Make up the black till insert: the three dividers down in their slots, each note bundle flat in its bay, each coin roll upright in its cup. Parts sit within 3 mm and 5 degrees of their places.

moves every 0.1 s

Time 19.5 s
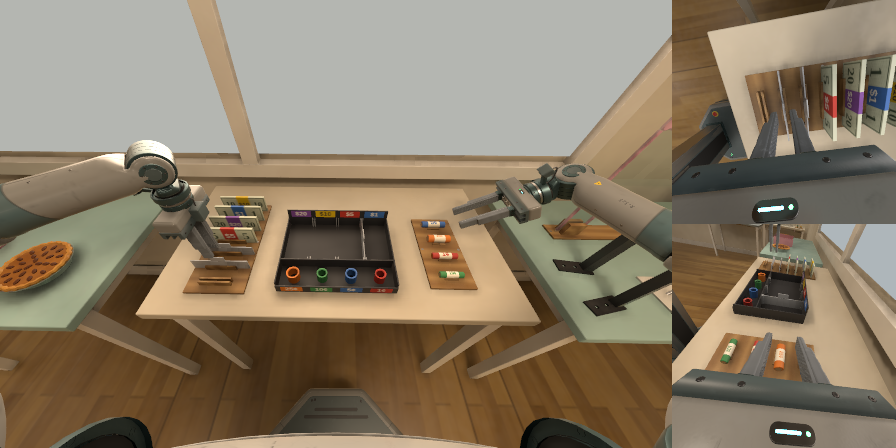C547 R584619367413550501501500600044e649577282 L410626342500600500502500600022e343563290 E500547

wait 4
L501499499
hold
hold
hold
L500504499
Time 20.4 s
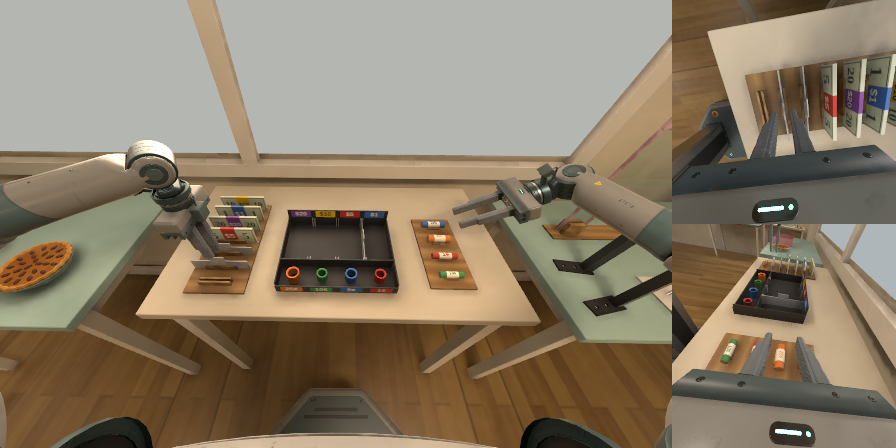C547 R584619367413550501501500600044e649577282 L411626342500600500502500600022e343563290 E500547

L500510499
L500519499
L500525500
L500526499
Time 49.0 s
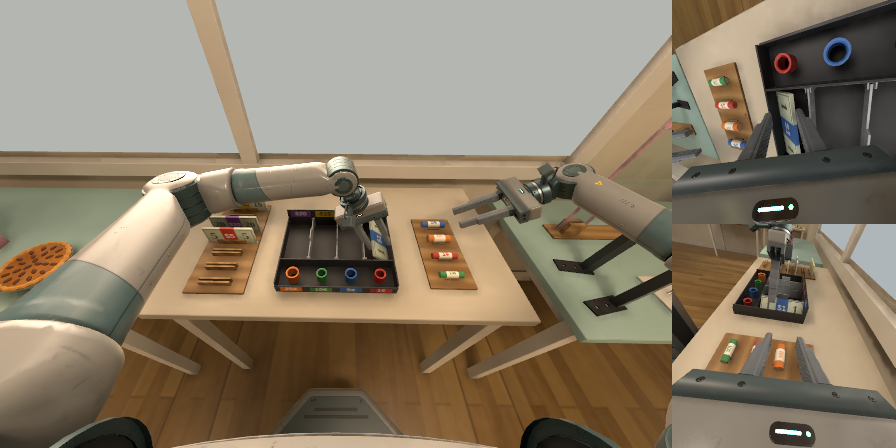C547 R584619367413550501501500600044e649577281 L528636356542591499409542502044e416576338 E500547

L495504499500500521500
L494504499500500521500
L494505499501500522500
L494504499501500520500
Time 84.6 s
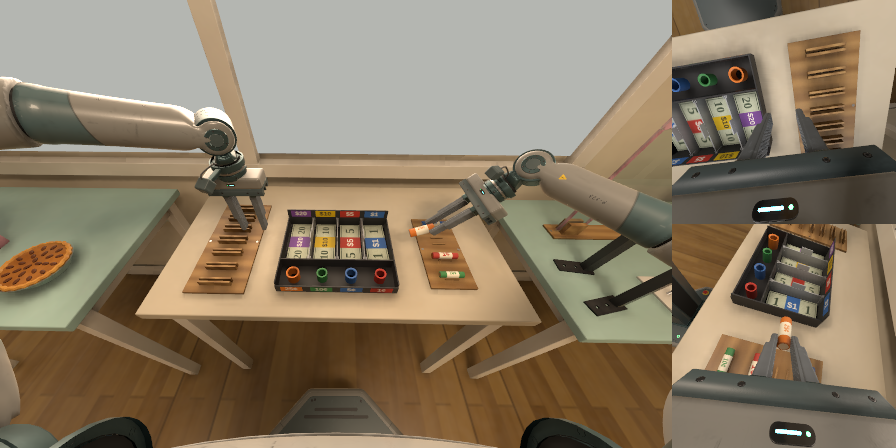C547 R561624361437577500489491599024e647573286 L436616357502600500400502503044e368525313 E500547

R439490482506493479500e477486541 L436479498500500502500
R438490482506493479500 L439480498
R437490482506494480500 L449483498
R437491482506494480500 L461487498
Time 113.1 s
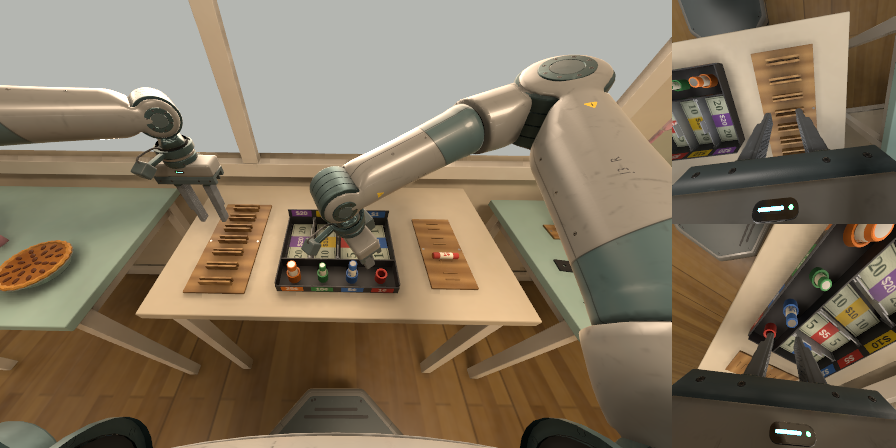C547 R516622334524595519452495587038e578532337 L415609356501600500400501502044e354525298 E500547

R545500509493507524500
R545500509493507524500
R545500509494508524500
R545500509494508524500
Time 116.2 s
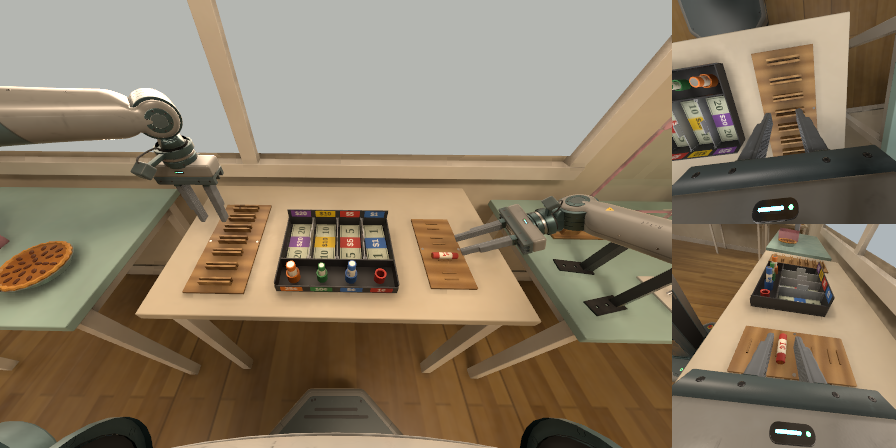C547 R583630351414550502502500600038e655566271 L414609357500600500400500502044e353525298 E500547

hold
R500504499
R500509499
R500518499
R500524499
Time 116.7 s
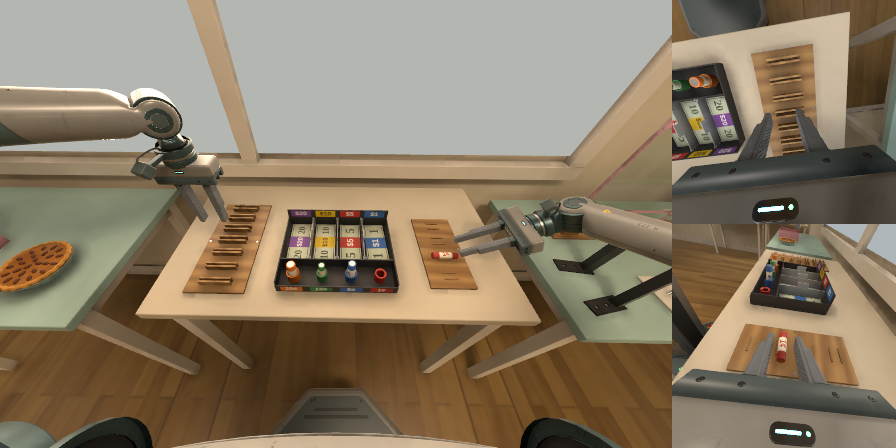C547 R584633351413550502502500600038e655567272 L414609357500600500400500502044e353525298 E500547

R501526499
R501524499
R500517499
R499511499
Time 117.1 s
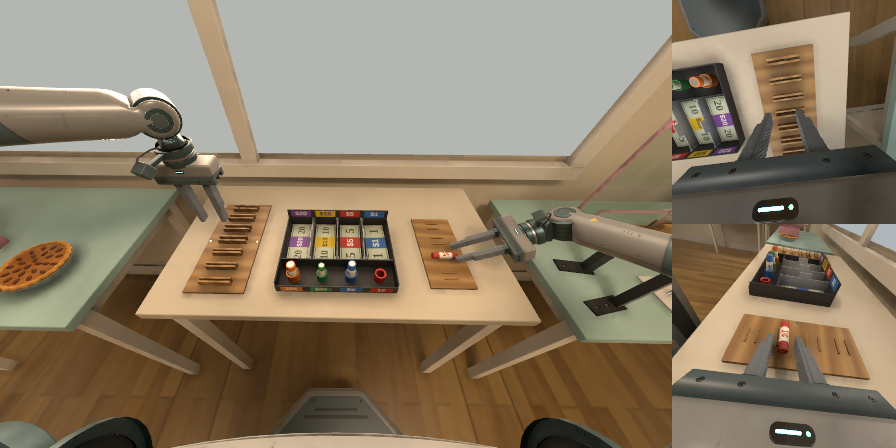C547 R584641351413550502502500600038e654570274 L414609357500600500400500502044e353525298 E500547

hold
hold
hold
R500499499500500500462
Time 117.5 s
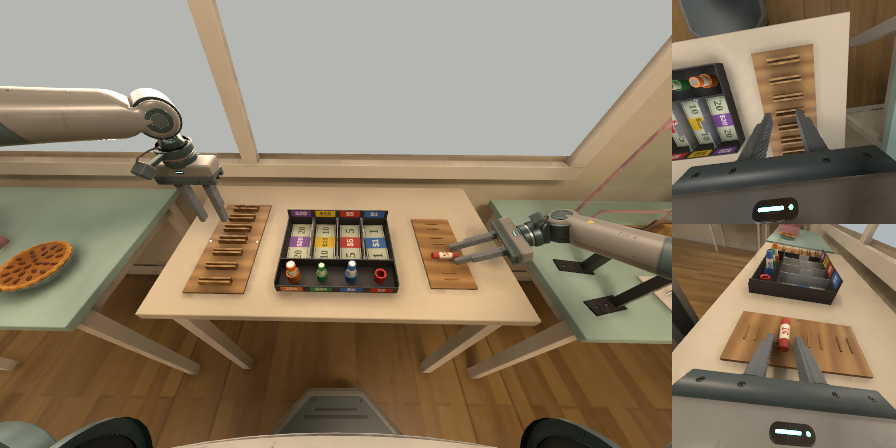C547 R584642351413550502502500600038e654571274 L414609357500600500400500502044e353525298 E500547

hold
hold
hold
R500498500
R499493499
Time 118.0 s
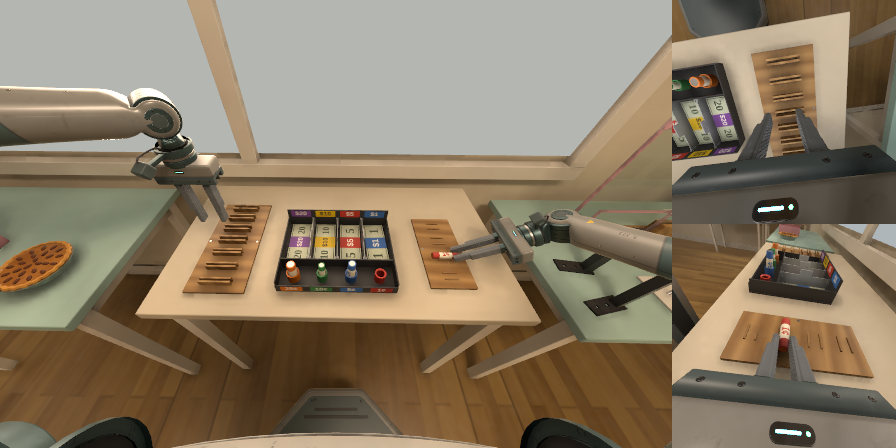C547 R584642351413550502502500600018e654571274 L414609357500600500400500502044e353525298 E500547

R498486499501499498500
R495477498502498494500
R491470497504496488500
R486465496505495483500
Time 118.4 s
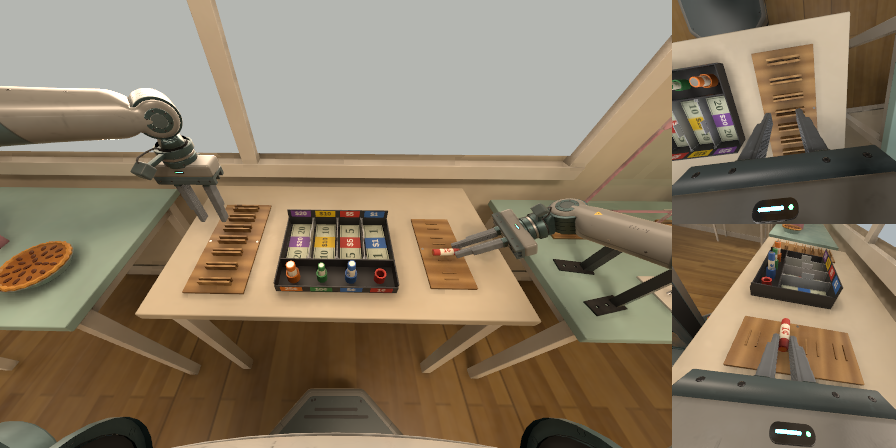C547 R582636350418557501499498600018e655567272 L414609357500600500400500502044e353525298 E500547

R483464495506494480500
R481466494507493479500e501474503
R479470493507493478500
R475475492507493478500
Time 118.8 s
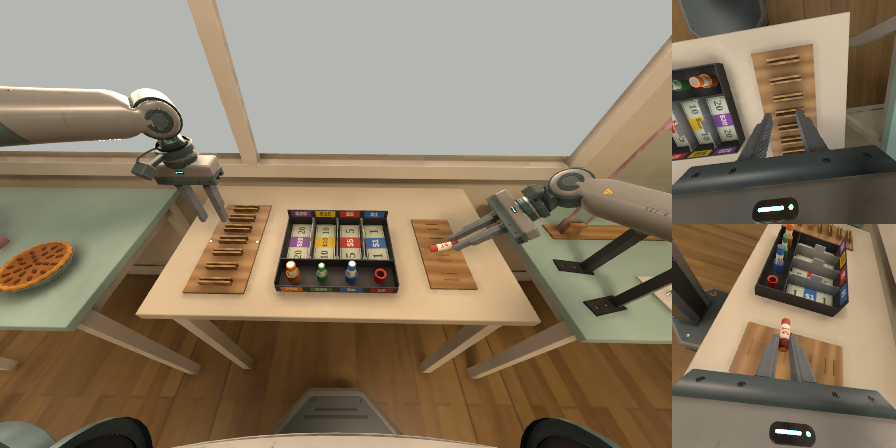C547 R576626349434575500491492599018e656559272 L414609357500600500400500502044e353525298 E500547

R471481491506493477500
R468485490507493477500
R467488489507493477500
R465489488507493477500
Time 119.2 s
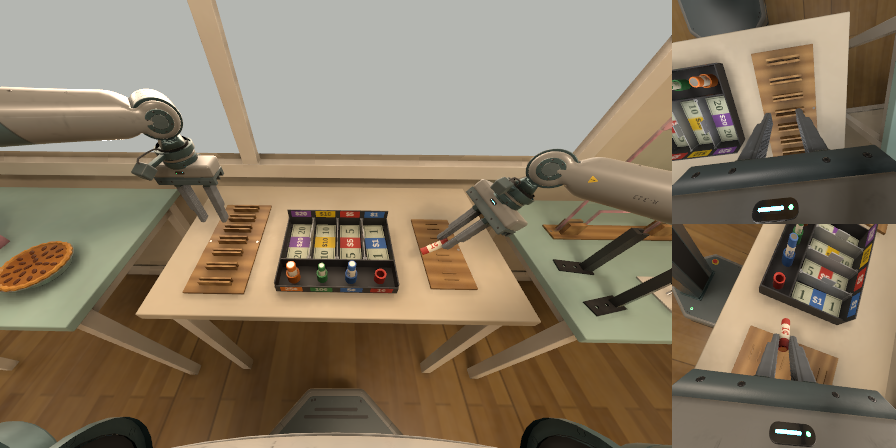C547 R566621346456590502480488597018e653554279 L414609357500600500400500502044e353525298 E500547

R465489488506493477500e474477547
R465489488506492477500
R465490488507492477500
R465491488507493477500
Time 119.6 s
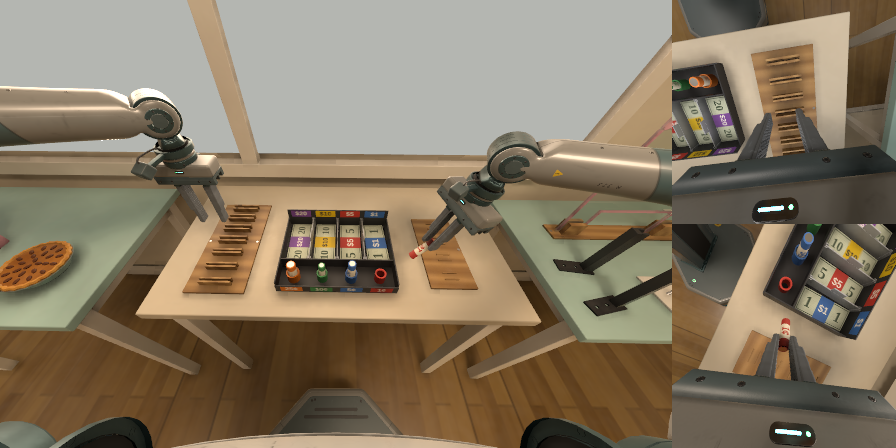C547 R555618342480598506469488594018e644546295 L414609357500600500400500502044e353525298 E500547

R464491487507493477500
R464491487507493477500
R464491487507493477500e426469561
R465492487507493476500
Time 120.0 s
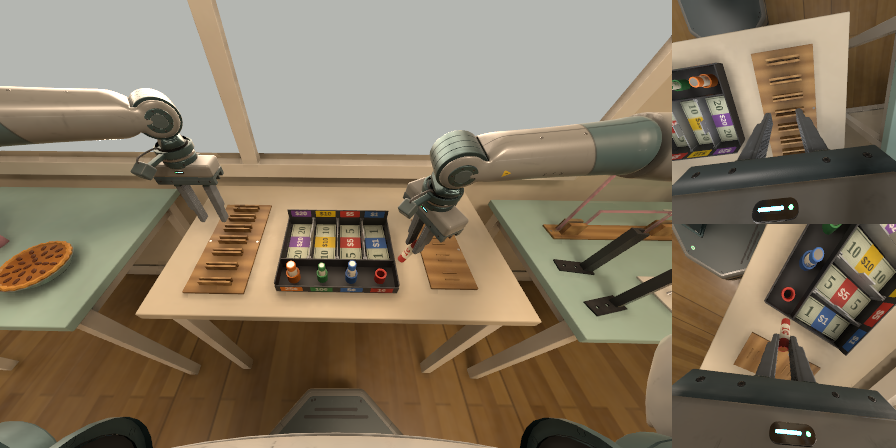C547 R543616338506599513459490591018e626537314 L414609356500600500400500502044e354525298 E500547

R465494487507493476500
R465498487507493477500
R465501487506493477500
R468505488506493479500
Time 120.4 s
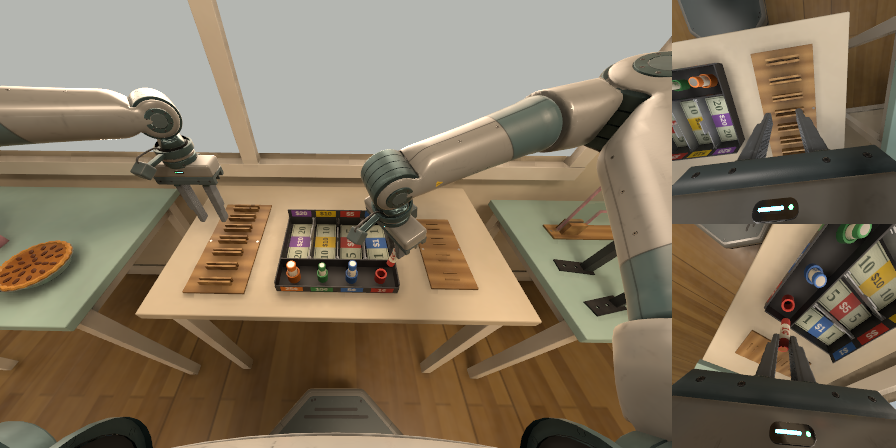C547 R532616334530593522450496586018e596529331 L414609356500600500400500502044e354525298 E500547

R473508489505494482500
R482510492504496488500
R490510495
R497507497501499497500
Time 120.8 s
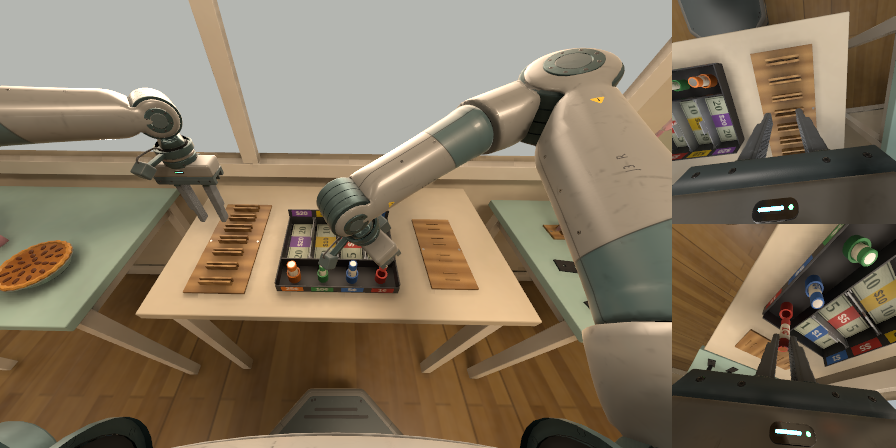C547 R526619332541587527446500584018e575529338 L415609356500600500400500502044e354525298 E500547

hold
hold
hold
R500499499
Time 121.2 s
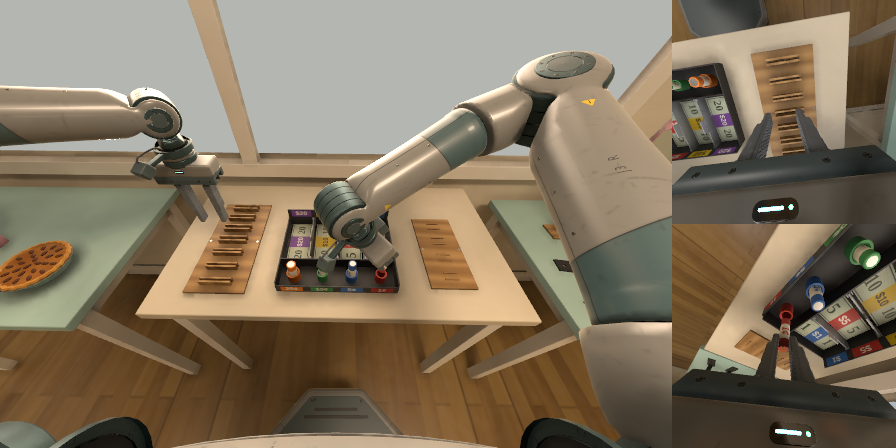C547 R526620332542587527446500584018e573530338 L415609356500600500400500502044e354525298 E500547

hold
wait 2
R503500499
hold
hold
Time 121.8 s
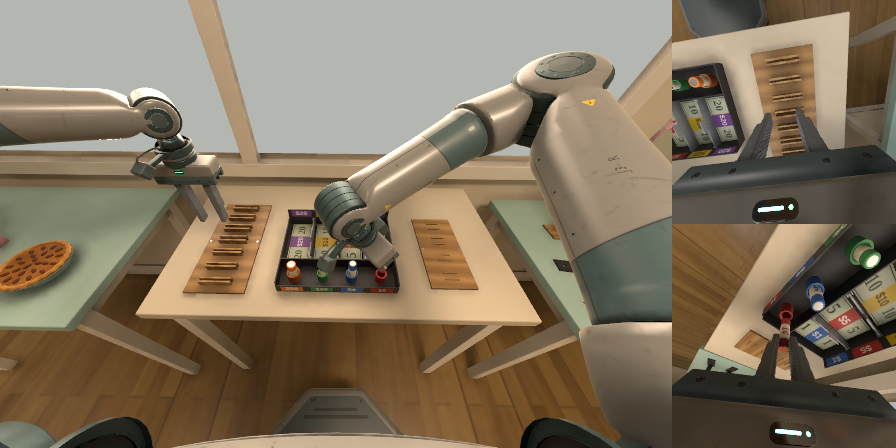C547 R526620332542587527446500584018e573530338 L415609356500600500400500502044e354525298 E500547

hold
hold
R501500499
R500502499
R500506499
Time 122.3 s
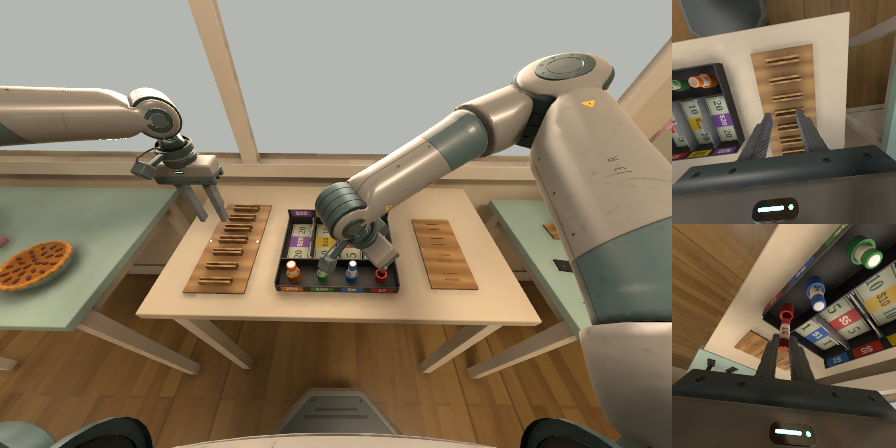C547 R526620332542587527446500584018e573531338 L415609356500600500400500502044e354525298 E500547

R500509499500499500500
R501512499e497507502
R501513499
R501515499
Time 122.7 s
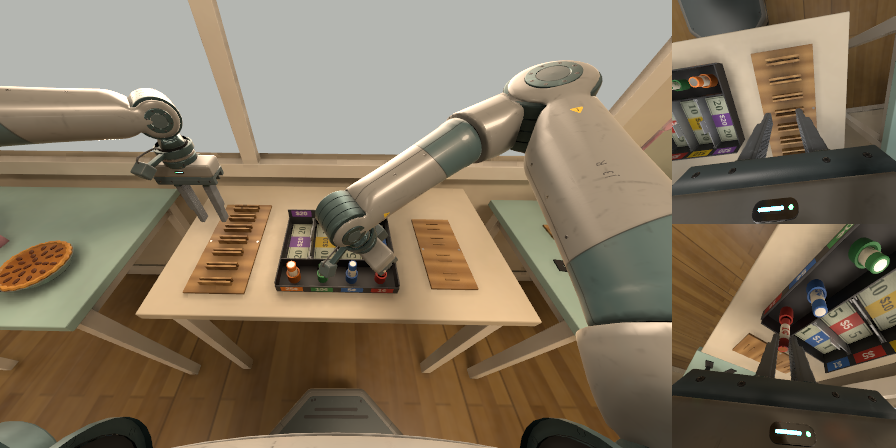C547 R526625332542587527445500583018e572533339 L415609356500600500400500502044e354525298 E500547

R500517498
R501518499
R501517499
R501513499
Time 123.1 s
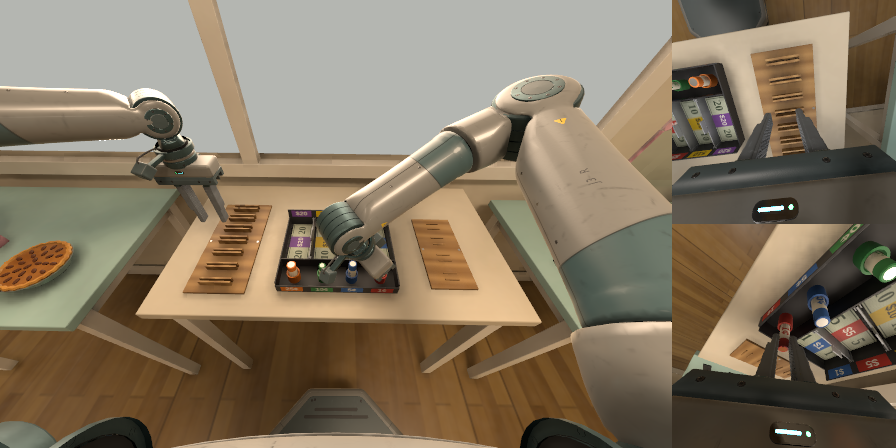C547 R526630332542587527445500583018e571537340 L415609356500600500400500502044e354525298 E500547

R501508498
R501504499
hold
hold
hold
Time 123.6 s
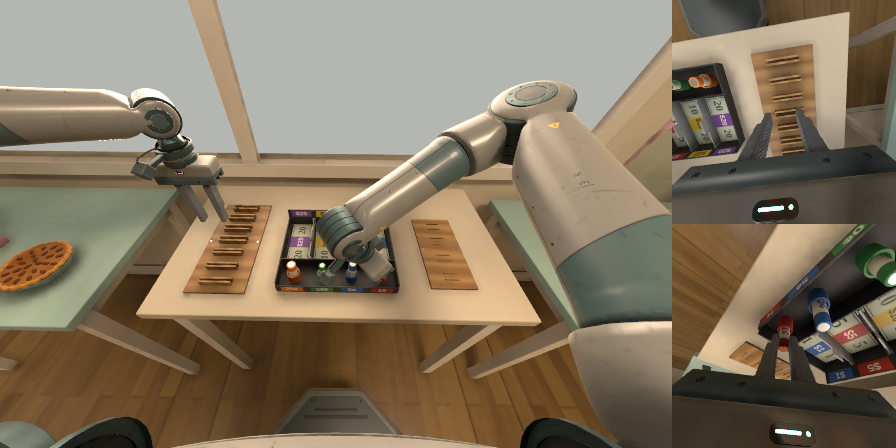C547 R526632332542587527445501583018e571539340 L415609356500600500400500502044e354525298 E500547

R501500499500500500517
hold
hold
hold
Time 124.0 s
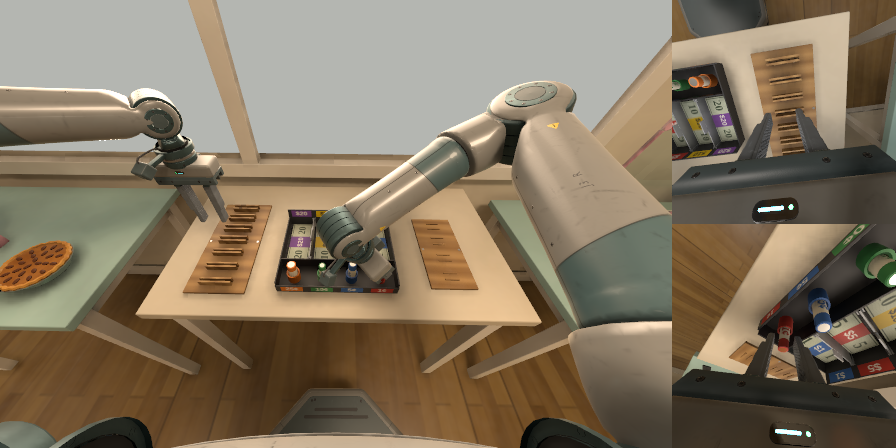C547 R526632332542587527445501583035e571539340 L415609356500600500400500502044e354525298 E500547

R500498499
R500493499
R500485498500500501500
R504476499499500502500
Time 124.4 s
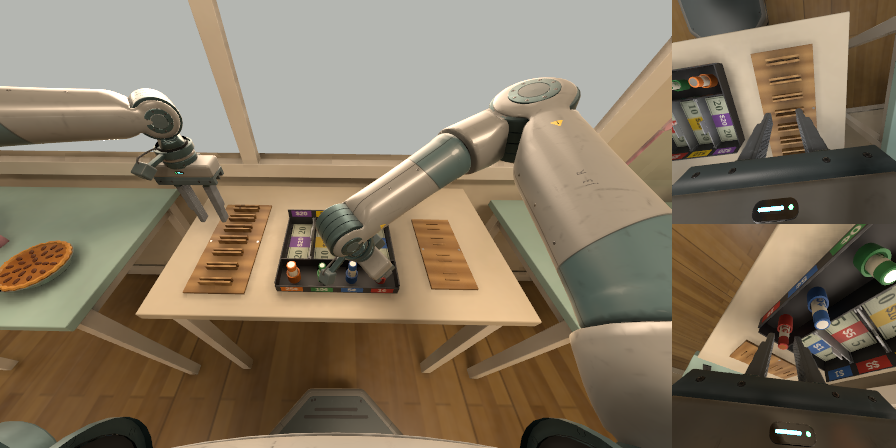C547 R526630332542587527445500583035e571538340 L415609356500600500400500502044e354525298 E500547

R511470500498500504500
R527471504495500508500
R542476509493501512500
R555483513490500515500e605494459
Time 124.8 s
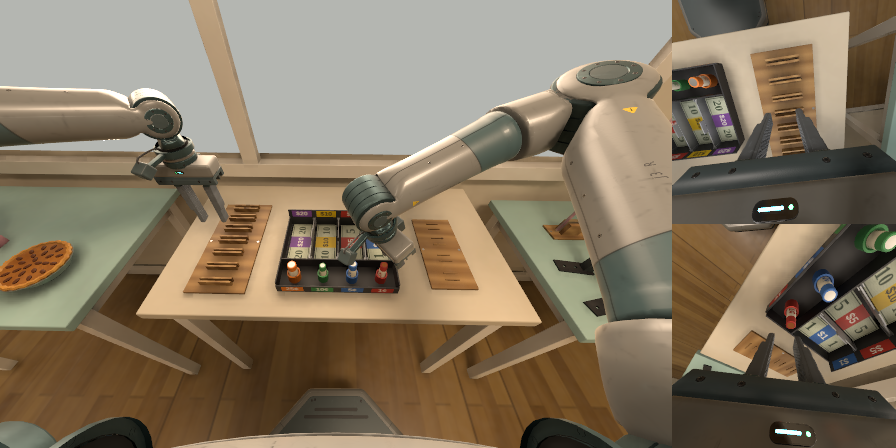C547 R535621334534592522445500584035e587532335 L415609356501600500400501502044e354525298 E500547

R561486515490500516500e609501448
R563487515489500516500e604506440
R562487515490500517500e595511434
R562487516490500517500e582515433
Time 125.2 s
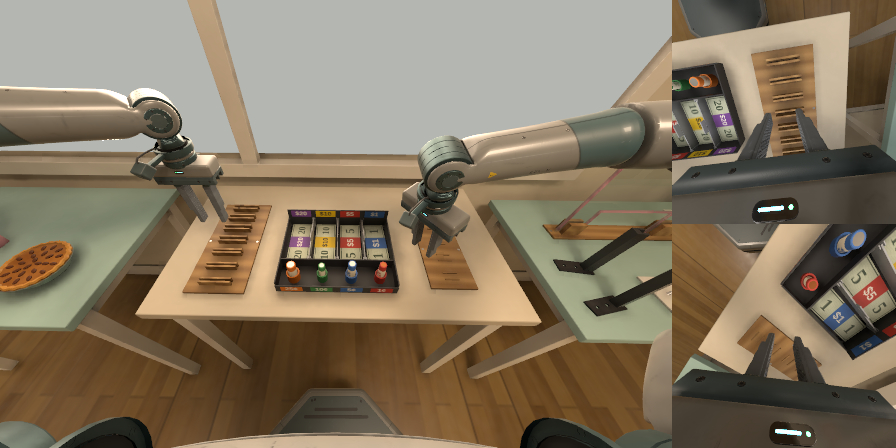C547 R554617339516598510445500583035e621533317 L414609356500600500400500502044e353525298 E500547

R560489515490500516500e568516437
R551490512492500513500
R538492509494500510500
R522495505
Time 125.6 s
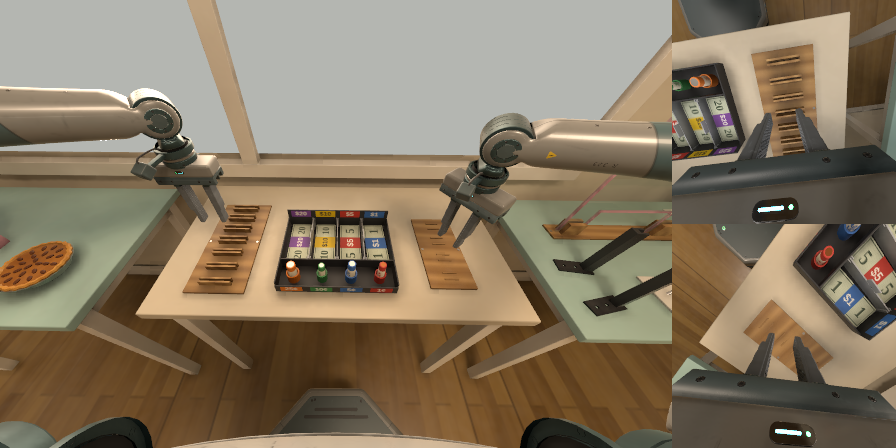C547 R570614344501600501445500583035e639537299 L414609357500600500400500502044e353525298 E500547

hold
R503499500
R501499500500500500500
hold
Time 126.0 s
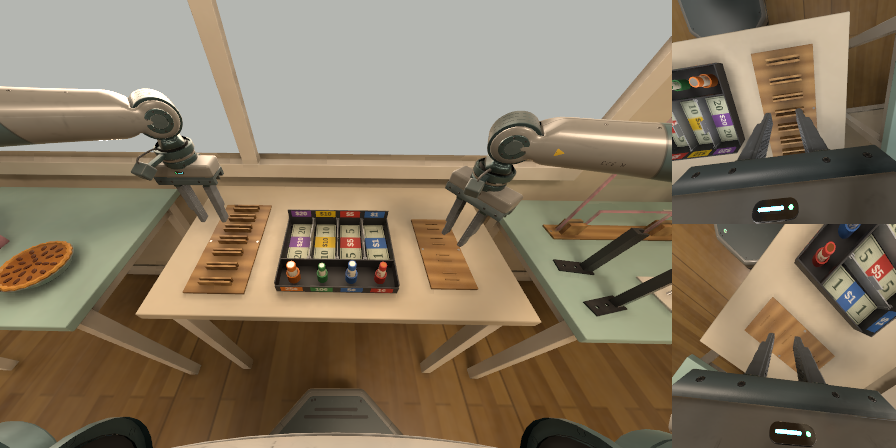C547 R571614344500600500445500583035e642538297 L414609356500600500400500502044e354525298 E500547

R500499499
hold
hold
hold
